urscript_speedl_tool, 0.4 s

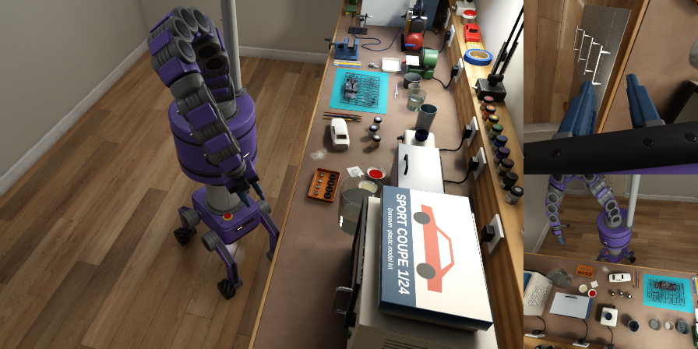R -47 865 790, 38 93 -4, 90 -36 24, 38. Base. Camera 1793, -2 69 72, 100 3 0

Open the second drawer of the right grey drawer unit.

speedl(in_tool([-0.024, -0.137, 0.191, -0.27, -0.15, 0.34]), a=5)
rq_move(152)
set_base([0.000, 0.000, 0.000])
